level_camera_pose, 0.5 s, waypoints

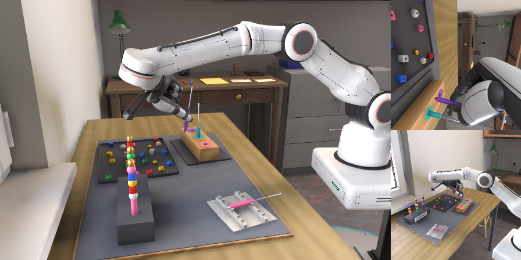R -34 305 1003, 68 65 34, -46 1 89, 0, tips 21 52 176, 23 80 178, 9 64 89, -14 60 80, -31 59 72. Base. Camera 427, 0 33 94, 100 0 0
R492576501568565534454501589000t500500500i500500500m500500500r500500500l500500500 B500500500

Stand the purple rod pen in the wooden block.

R496576513577548542452499588000t501510497i501491497m500499500l501500500
